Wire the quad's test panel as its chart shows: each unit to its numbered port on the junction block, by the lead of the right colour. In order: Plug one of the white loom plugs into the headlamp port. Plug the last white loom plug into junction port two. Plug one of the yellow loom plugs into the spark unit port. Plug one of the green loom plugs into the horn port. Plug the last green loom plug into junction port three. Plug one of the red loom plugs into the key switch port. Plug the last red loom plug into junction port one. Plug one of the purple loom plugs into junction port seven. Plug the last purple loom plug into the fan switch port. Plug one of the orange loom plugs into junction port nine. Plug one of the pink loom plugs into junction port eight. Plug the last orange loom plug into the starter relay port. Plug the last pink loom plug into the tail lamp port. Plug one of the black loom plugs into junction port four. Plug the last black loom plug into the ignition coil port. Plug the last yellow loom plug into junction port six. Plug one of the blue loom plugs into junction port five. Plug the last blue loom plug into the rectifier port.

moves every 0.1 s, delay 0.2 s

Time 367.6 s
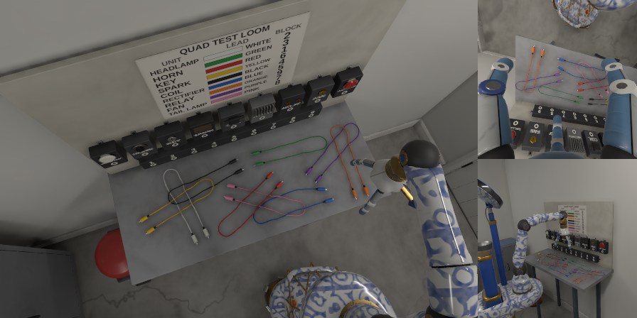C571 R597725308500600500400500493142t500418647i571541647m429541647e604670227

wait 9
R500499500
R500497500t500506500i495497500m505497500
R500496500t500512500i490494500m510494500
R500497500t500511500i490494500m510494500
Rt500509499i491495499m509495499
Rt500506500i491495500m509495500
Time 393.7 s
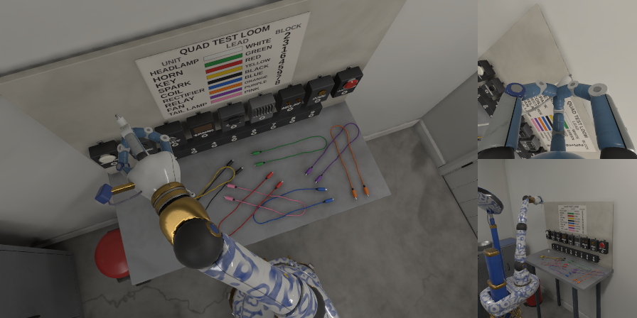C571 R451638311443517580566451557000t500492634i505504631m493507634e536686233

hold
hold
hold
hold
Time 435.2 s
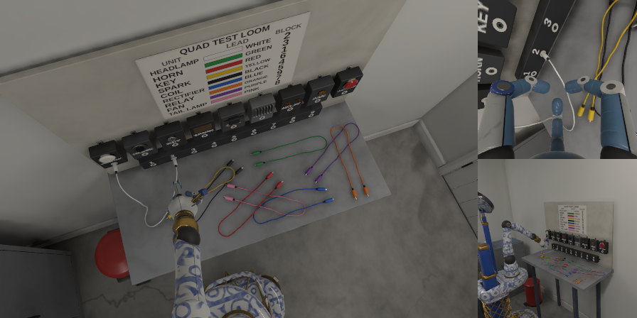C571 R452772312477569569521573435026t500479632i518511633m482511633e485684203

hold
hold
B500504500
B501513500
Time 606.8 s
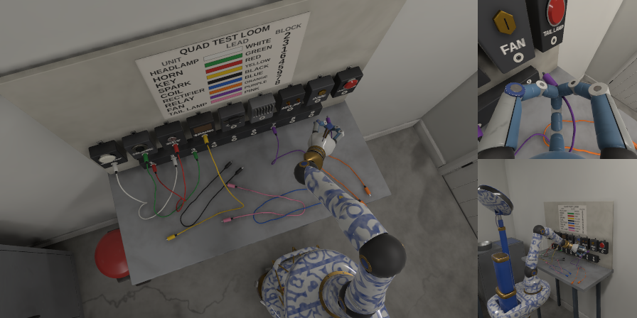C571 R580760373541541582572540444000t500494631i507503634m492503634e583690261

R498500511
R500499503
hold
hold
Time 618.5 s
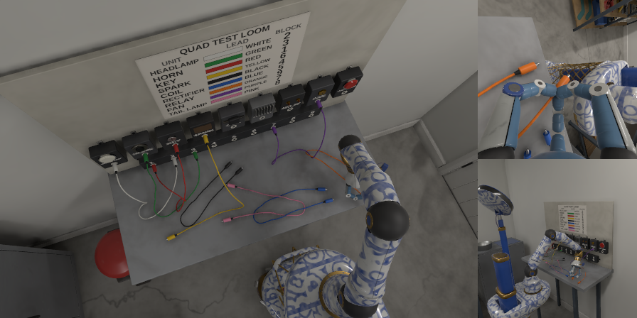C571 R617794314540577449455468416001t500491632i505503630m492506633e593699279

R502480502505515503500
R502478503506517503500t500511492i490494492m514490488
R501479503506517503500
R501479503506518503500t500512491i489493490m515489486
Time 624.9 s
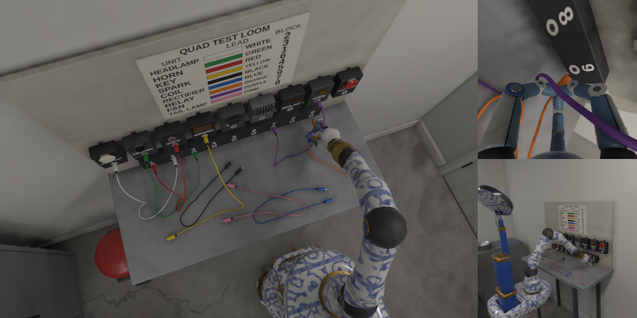C571 R577791381476565572573462558000t500491634i505503631m493506634e590696275

R498499507498499499500
R499499508497499499500
R499499507
R500500506
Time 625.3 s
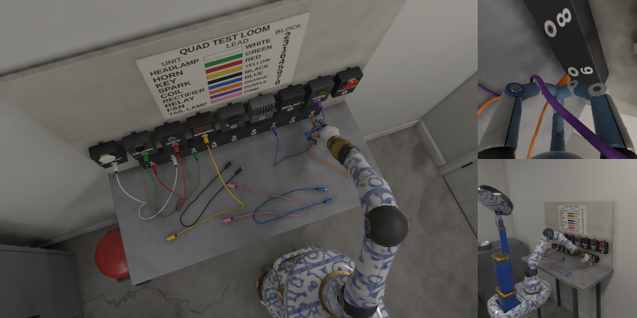C571 R576790384476567570571463560000t500491634i505503631m493506634e591697276

R500501506
R500501505
R500501504
R499500503t500516487i484491485m520487480
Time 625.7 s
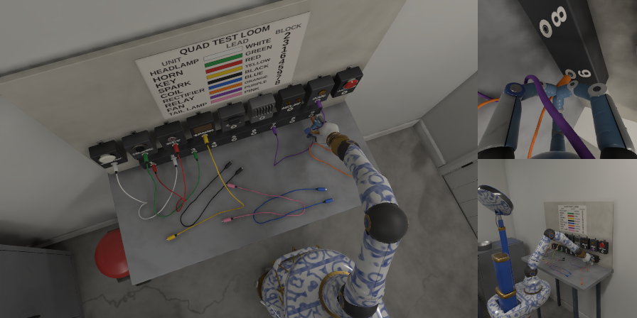C571 R576791386476568570571463560000t500491634i505503631m493506634e591698278

R499499503t500518485i482490483m522486477
Rt500519484i481488481m523485475
Rt500520483i480488479m524484473
hold
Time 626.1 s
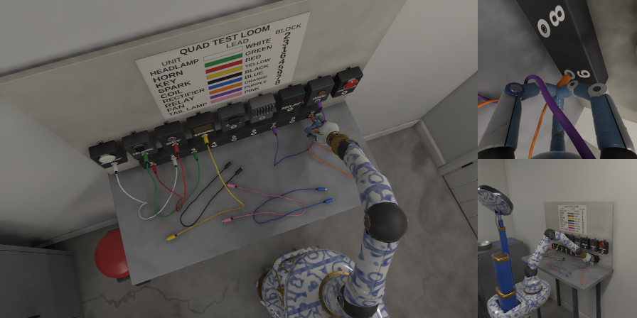C571 R576791386476568570571463560000t500491634i505503631m493506634e591698278

hold
R498500505
R497499507
R497499507
R496500507500500500500
R496500507
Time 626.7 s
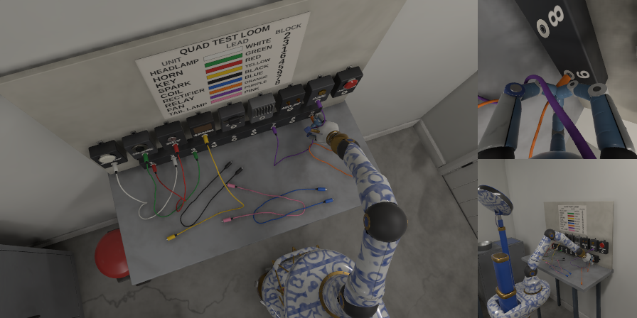C571 R576791387477568570571463560000t500491634i505503631m492506634e591699279

R496500508
hold
R496501508
hold
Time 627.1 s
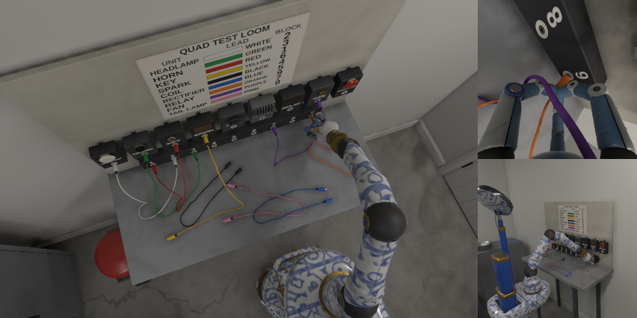C571 R576790388477568570571463560000t500491634i505503631m492506634e591699279

R498501505
R499501503
R499501501
R500501500
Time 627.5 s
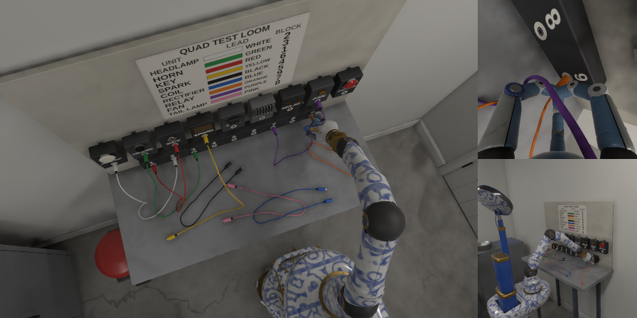C571 R576791388477568570571463560000t500491634i505503631m492506634e591699279

R500500500
R500500500
Rt500518485i481489482m523485476
Rt500515488i485491487m519488482
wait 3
R500500500i486491487m518488482
R500499500t500509492i492495492m512491487
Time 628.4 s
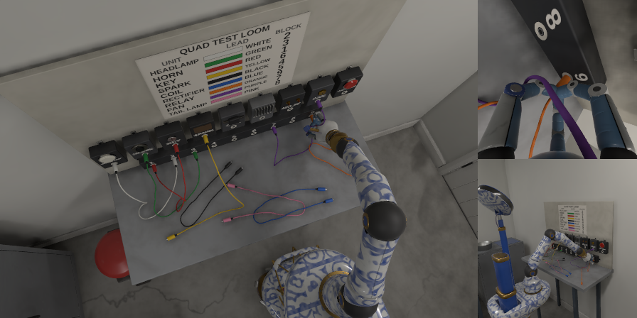C571 R576791388477568570571463560000t500491634i505503631m492506634e591699279

Rt500497496i504502498m500499494
R501499498t500489500i512507502m491504498
R502498495t500487502i513507503m489505500
R502495493t500490501m490505502
R502492491t500497499m495502501
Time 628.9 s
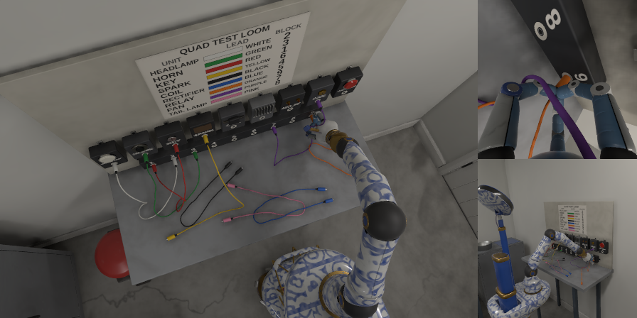C571 R576790387477568570571463560012t500485632i511507631m489507631e591698278

R504488490t500500499
R504485489
R503485490
R502490494
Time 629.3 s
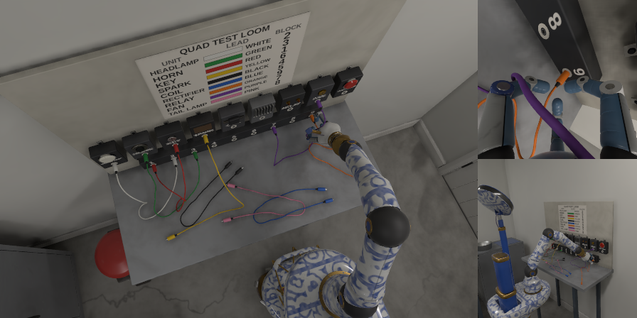C571 R577786383476568570571463560026t500479633i518510633m482511633e591695273

R501496497499500500500
hold
hold
hold
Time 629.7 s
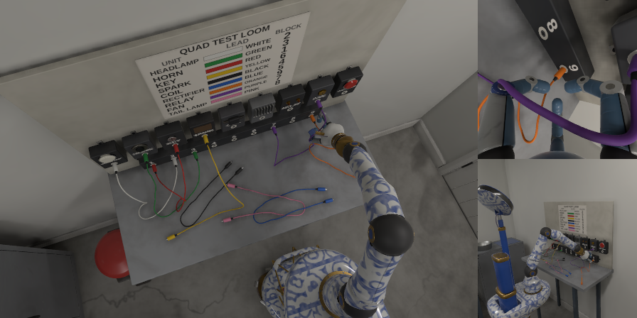C571 R578782381476568569571463560026t500479633i518510633m481511633e591693270

hold
hold
hold
hold
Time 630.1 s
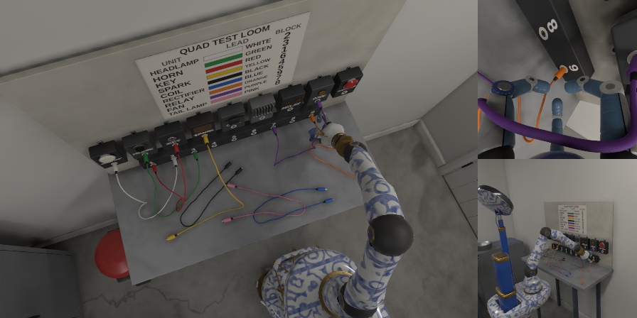C571 R578782381476568569571463560026t500479633i518510633m481511633e591693270

R504498488
R508497476
R511495467
R512495462
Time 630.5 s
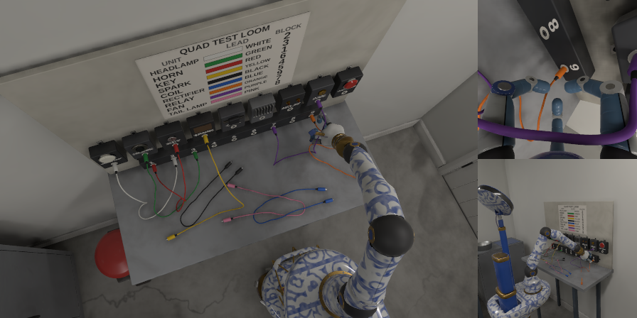C571 R579782377477568569571463560026t500479633i518510633m481511633e592691266

R513495460
R513496459500499500500
R507496460499495500500
R500495461498491500500
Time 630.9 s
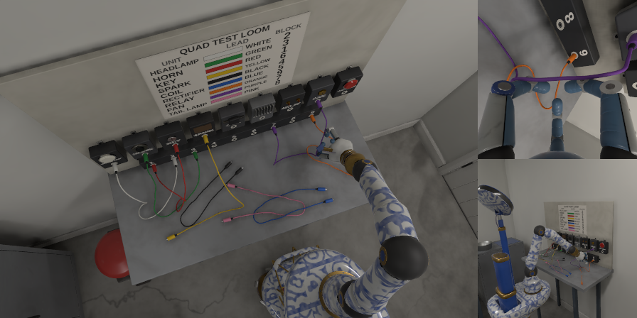C571 R585779361477568570571463560026t500479633i518510633m481511633e594686252

R491495464498487500500
R484496467498483499500
R479497470498481499500
R476499472498481500500
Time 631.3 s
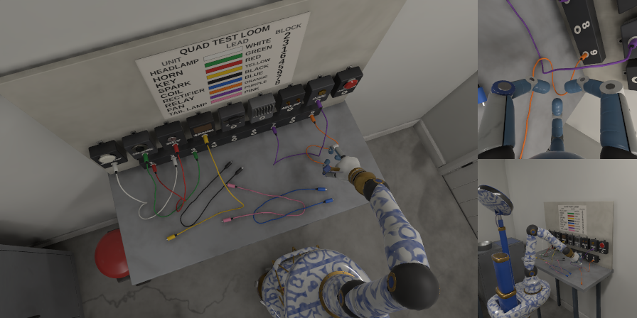C571 R583777344467568565561463570026t500479633i518510633m481511633e595683239

R472500475498481500500
R469502476498481499500
R467503478498481499500
R466504479498482499500
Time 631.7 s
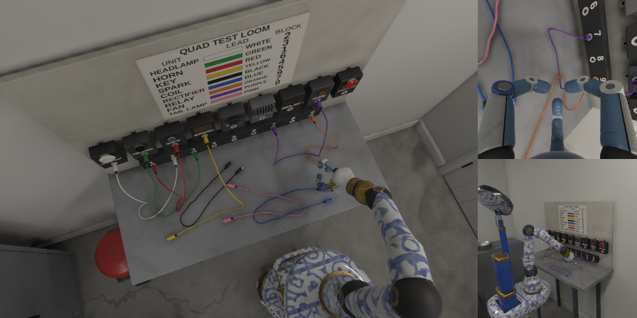C571 R572777332451570552539464585026t500479633i518510633m481511633e594683235

R465505479499482499500
R464505479499481499500
R464505479499481499500
R464505480499482499500
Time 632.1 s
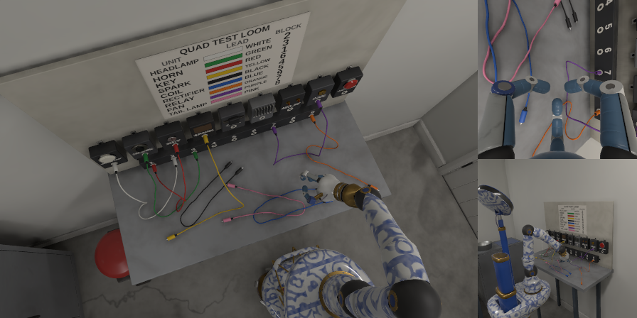C571 R556779322441572536514464592026t500479633i518510633m481511633e593683236

R464505480499482499500
R464505480499482499500
R464505480499482499500
R463505481499482499500
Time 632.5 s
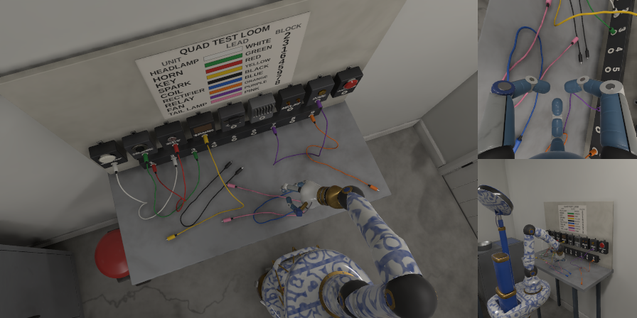C571 R540781312435574518487466593026t500479633i518510633m481511633e591683239

R463506481500482499500
R463506481500482499500
R463505480500482499500
R463506482500483499500
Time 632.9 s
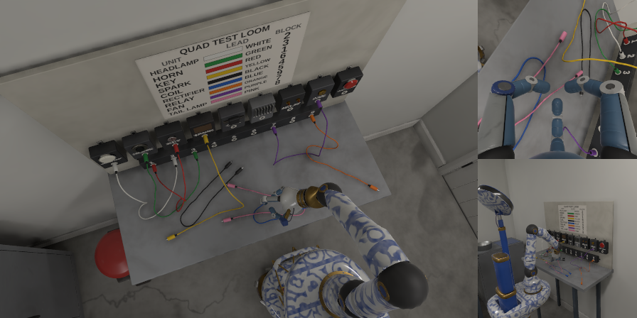C571 R524784303434575500461467586026t500479633i518510633m481511633e588685246

R464510488500485499500
R467515496500489500500
R476522502500494500500
R487525504
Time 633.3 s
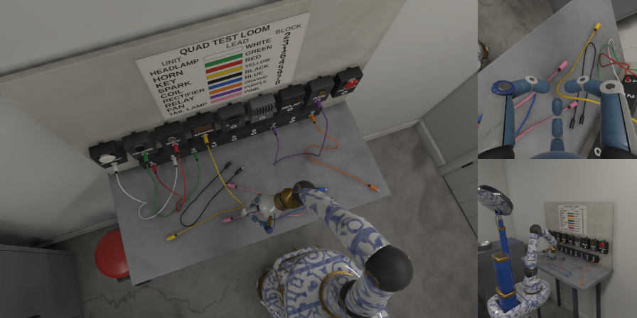C571 R507788296438577484441468574026t500479633i518510633m481511633e581688257

R496518504
R500509502
R501503500
Rm500499500
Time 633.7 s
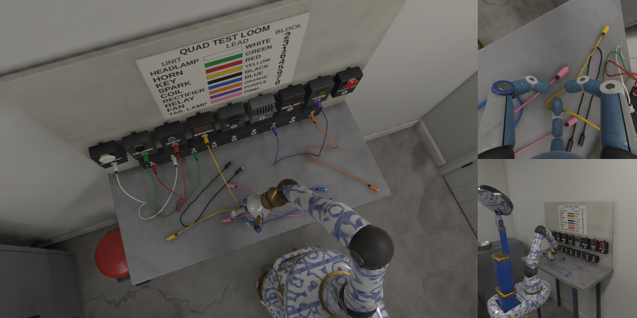C571 R502796297439577481438468572026t500479633i518510633m482511633e578691264

R500500500
hold
R498501500
R491502498500501500500
R483505495
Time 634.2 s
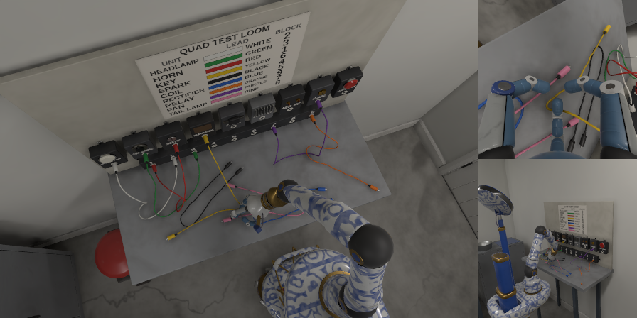C571 R502797297438577482439468572026t500479633i518510633m482511633e578692264

R481508494500501500500
R484511495500502500500
R491512497
R497512499
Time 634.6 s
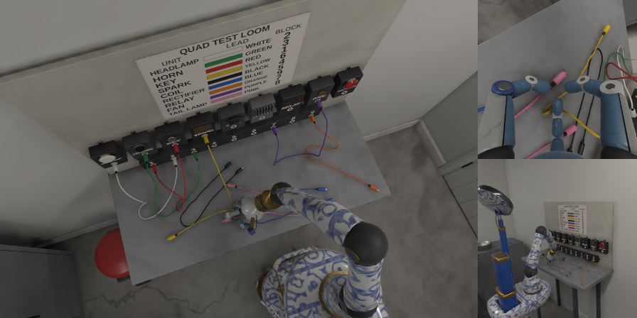C571 R495800295438577483440468573026t500479633i518510633m482511633e574694266

R500510500
R500508500
R500506500
hold
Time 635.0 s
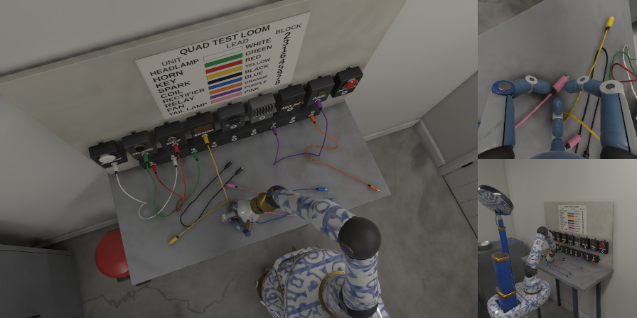C571 R494804295438577484441468574025t500480632i518510633m483512632e573695269

Rt500498501m497497500
Rm497497501
Rt500501502i497499500m500496501
Rt500504501i495498500m502496501
